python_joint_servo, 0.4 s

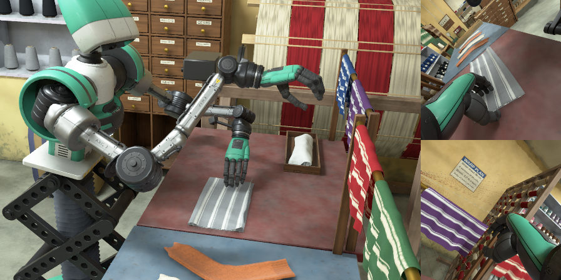R joints 73 23 -36 97 7 -69 39, 702 -122 1173, 71 0 -70, 70 -1 71, 32, tips 15 24 124, 21 70 125, 4 70 125, -13 71 122, -27 73 110. L joints 51 37 -44 94 87 -77 -54, 487 81 817, -1 -8 -100, 3 100 -8, 50, tips 15 -14 124, 21 -79 125, 4 -80 125, -13 -79 121, -28 -81 109. Torso joints 210. Base. Camera 641 -1246 1513, -15 91 -39, 98 18 3
right.servo_j([1.279, 0.401, -0.627, 1.699, 0.119, -1.205, 0.687])
right.gripper.move(0.032)
right.move_thumb(0.015, 0.024, 0.124)
right.move_index(0.021, 0.070, 0.125)
right.move_middle(0.004, 0.070, 0.125)
right.move_ring(-0.013, 0.071, 0.122)
right.move_little(-0.027, 0.073, 0.110)
left.servo_j([0.887, 0.643, -0.771, 1.643, 1.513, -1.345, -0.951])
left.gripper.move(0.050)
left.move_thumb(0.015, -0.014, 0.124)
left.move_index(0.021, -0.079, 0.125)
left.move_middle(0.004, -0.080, 0.125)
left.move_ring(-0.013, -0.079, 0.121)
left.move_little(-0.028, -0.081, 0.109)
torso.move(0.210)
base.move(0.000, 0.000, 0.000)

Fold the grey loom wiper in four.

right.servo_j([1.280, 0.401, -0.627, 1.697, 0.119, -1.205, 0.687])
right.move_thumb(0.015, 0.023, 0.124)
right.move_middle(0.004, 0.071, 0.125)
right.move_ring(-0.013, 0.070, 0.122)
left.servo_j([0.885, 0.630, -0.777, 1.637, 1.506, -1.337, -0.948])
left.gripper.move(0.030)
left.move_thumb(0.016, -0.031, 0.121)
left.move_index(0.021, -0.070, 0.124)
left.move_middle(0.004, -0.075, 0.124)
left.move_ring(-0.013, -0.074, 0.122)
left.move_little(-0.028, -0.076, 0.109)
